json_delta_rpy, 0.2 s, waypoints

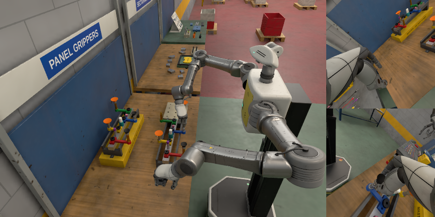R 495 -54 165, 0 1 -100, -32 95 1, 7, tips 16 34 134, 17 65 135, 7 49 68, -11 47 60. L 502 551 333, 0 0 -100, -98 20 0, 26, tips 14 -21 134, 16 -80 136, 7 -47 80, -11 -44 71. Base. Camera 372 1093 1134, 18 -79 -58, -98 -19 -5

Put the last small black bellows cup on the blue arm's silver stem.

{"right": {"position": {"x": 0.1, "y": 0.1, "z": 0.0}, "grip": 0.00, "thumb": {"thumb_x": 2.1, "thumb_y": 20.7, "thumb_z": -6.8}, "index": {"index_x": 3.7, "index_y": -20.3, "index_z": -8.1}, "middle": {"middle_x": -0.1, "middle_y": 0.0, "middle_z": -0.1}, "ring": {"ring_x": 0.0, "ring_y": 0.1, "ring_z": 0.0}}, "left": {"position": {"x": 0.0, "y": 0.1, "z": 0.0}, "thumb": {"thumb_x": -0.2, "thumb_y": 0.3, "thumb_z": 0.5}, "index": {"index_x": -0.6, "index_y": 0.3, "index_z": 0.0}, "middle": {"middle_x": 0.0, "middle_y": 0.2, "middle_z": 0.0}, "ring": {"ring_x": 0.0, "ring_y": -0.2, "ring_z": -0.4}}}
